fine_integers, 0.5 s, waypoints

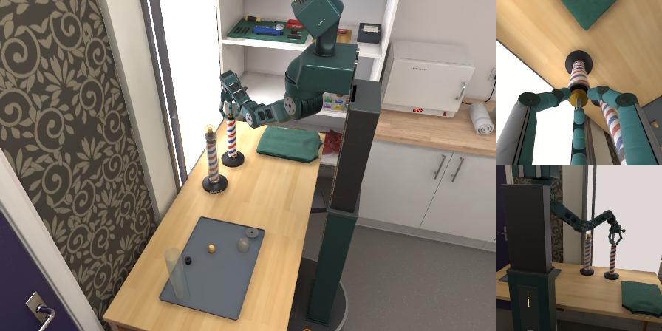R 500 -422 306, 0 0 -100, -31 95 0, 31, tips 0 -24 151, 20 12 151, -21 12 152. Base. Camera -56 1059 1271, 23 -73 -64, -96 -29 -1
50004,-42165,30578,4993,-30993,-18,3137,0,-2437,15131,2027,1170,15098,-2094,1209,15164,0,0,0

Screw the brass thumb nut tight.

49920,-42231,30489,9363,-30053,-9,2384,0,-2181,15137,1766,1035,15136,-1654,928,15081,3,0,1
